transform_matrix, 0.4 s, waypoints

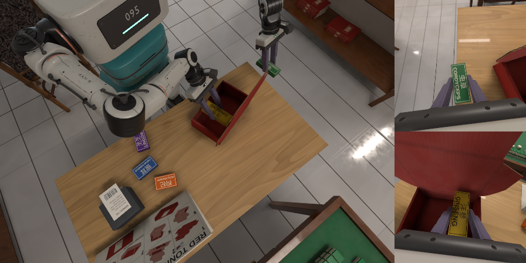R 437 64 891, 57 4 -82, 8 -100 1, 49. L 474 407 891, 38 -3 -93, -9 -100 0, 44. Base. Camera 604 -238 1600, -22 24 -94, 75 66 -1
right matrix: 0.816 0.079 0.573 0.437 0.072 -0.997 0.036 0.064 0.574 0.012 -0.819 0.891; gripper: 0.049
left matrix: 0.922 -0.089 0.377 0.474 -0.082 -0.996 -0.034 0.407 0.378 0.000 -0.926 0.891; gripper: 0.044
base: 0.000 0.000 0.000

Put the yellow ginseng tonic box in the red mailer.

right matrix: 0.814 0.082 0.574 0.439 0.071 -0.997 0.042 0.117 0.576 0.007 -0.818 0.844; gripper: 0.046
left matrix: 0.926 0.009 0.378 0.419 0.009 -1.000 0.002 0.377 0.378 0.002 -0.926 0.891; gripper: 0.041
